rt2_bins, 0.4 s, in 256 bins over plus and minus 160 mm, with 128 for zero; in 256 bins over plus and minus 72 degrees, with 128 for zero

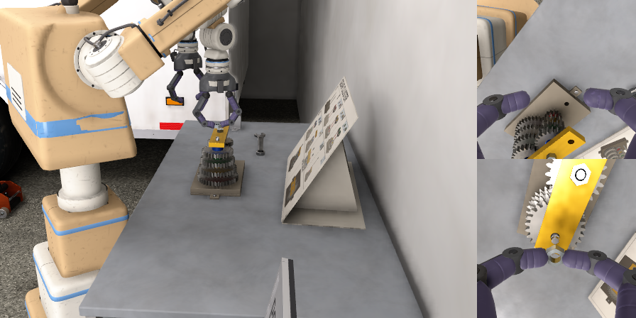R 334 -128 164, 0 0 -100, 95 -31 0, 12, tips 0 -16 130, 0 13 130. L 362 95 180, 0 -1 -100, 99 17 -1, 48, tips 0 33 130, 0 -32 131. Base. Camera -274 -1220 562, 49 79 -36, 85 -52 1

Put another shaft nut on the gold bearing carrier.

0 128 126 113 128 128 148 255 128 128 128 128 128 128 128 128 128 128 128 128 158 128 128 128 128 128 128 128 128 128
